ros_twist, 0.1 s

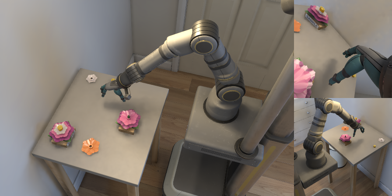R 519 65 89, -1 -1 -100, 100 -2 -1, 81, tips 13 -9 104, 18 88 105, 3 87 105. Base. Camera 164 755 1131, 17 -57 -81, -96 -29 0

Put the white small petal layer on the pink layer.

twist: {linear: {x: 0.185, y: -0.140, z: -0.048}, angular: {x: 0.00, y: -0.02, z: -0.05}}
gripper: {position: 0.081}
thumb: {thumb_x: 0.000, thumb_y: 0.000, thumb_z: 0.000}
index: {index_x: 0.000, index_y: 0.000, index_z: 0.000}
middle: {middle_x: 0.000, middle_y: 0.000, middle_z: 0.000}
cmd_vel: {linear: {x: 0.000, y: 0.000}, angular: {z: 0.00}}
